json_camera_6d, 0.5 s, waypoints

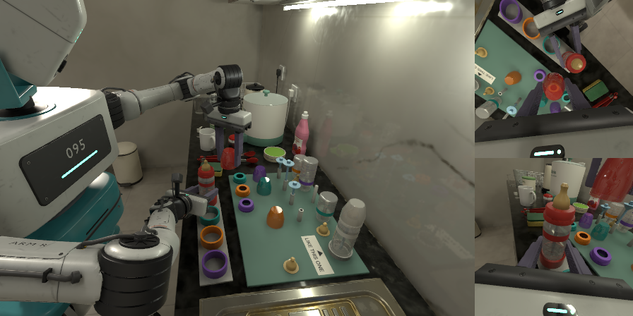R -107 114 845, 30 -12 94, 94 20 -28, 54. L -27 4 772, -2 86 51, -84 -29 46, 55. Base. Camera 589, 3 -86 -51
{"right": {"position": [-0.107, 0.114, 0.845], "rotation": [0.155, -0.972, -0.175, 0.940, 0.200, -0.277], "gripper": 0.054}, "left": {"position": [-0.027, 0.004, 0.772], "rotation": [-0.545, 0.421, -0.725, -0.838, -0.291, 0.461], "gripper": 0.055}, "base": [0.000, 0.000, 0.000]}

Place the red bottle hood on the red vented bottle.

{"right": {"position": [-0.107, 0.115, 0.846], "rotation": [0.158, -0.972, -0.172, 0.940, 0.202, -0.276], "gripper": 0.044}, "left": {"position": [-0.102, -0.027, 0.761], "rotation": [-0.544, 0.414, -0.730, -0.838, -0.299, 0.456], "gripper": 0.054}, "base": [0.000, 0.000, 0.000]}
